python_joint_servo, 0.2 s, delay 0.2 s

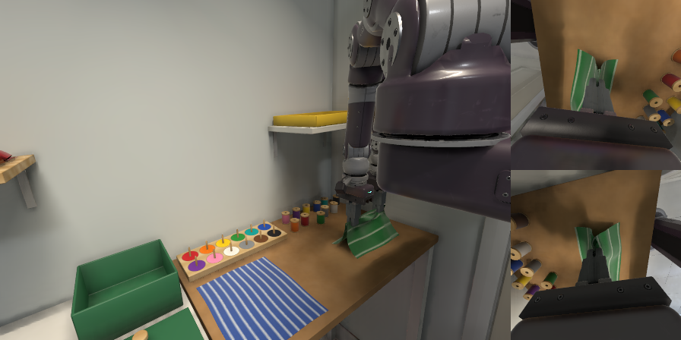R joints 7 47 41 99 1 -8 -98, 341 -226 892, 2 0 -100, -100 0 -2, 3. L joints -44 54 36 76 -1 14 -45, 341 -84 890, 1 0 -100, 100 -1 1, 3. Torso joints 885. Base. Camera -58 519 1246, 81 -52 -25, -55 -83 -7
right.servo_j([0.126, 0.818, 0.709, 1.735, 0.018, -0.140, -1.713])
right.gripper.move(0.003)
left.servo_j([-0.775, 0.941, 0.626, 1.320, -0.019, 0.250, -0.789])
left.gripper.move(0.003)
torso.move(0.885)
base.move(0.000, 0.000, 0.000)

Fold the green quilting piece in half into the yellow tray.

right.servo_j([0.126, 0.640, 0.666, 1.869, 0.047, -0.049, -1.742])
right.gripper.move(0.005)
left.servo_j([-0.774, 0.775, 0.615, 1.430, -0.015, 0.321, -0.794])
left.gripper.move(0.005)
